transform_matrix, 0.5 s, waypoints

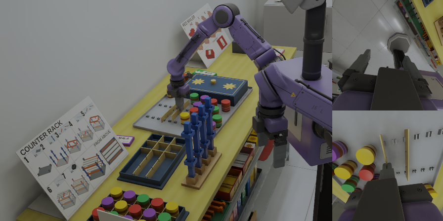R 399 -540 56, 0 0 -100, 73 -68 0, 1. L 332 301 347, 0 0 -100, -1 -100 0, 94. Base. Camera 739 1169 1035, -14 -86 -49, -97 21 -11
right matrix: 0.685 0.729 -0.001 0.399 0.729 -0.685 0.000 -0.540 -0.001 0.000 -1.000 0.056; gripper: 0.001
left matrix: 1.000 -0.009 0.000 0.332 -0.009 -1.000 0.000 0.301 0.000 0.000 -1.000 0.347; gripper: 0.094
base: 0.000 0.000 0.000

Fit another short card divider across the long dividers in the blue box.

right matrix: 0.887 0.462 0.002 0.444 0.462 -0.887 -0.003 -0.466 0.000 0.003 -1.000 0.108; gripper: 0.000
left matrix: 1.000 -0.009 0.000 0.332 -0.009 -1.000 -0.001 0.302 0.000 0.001 -1.000 0.347
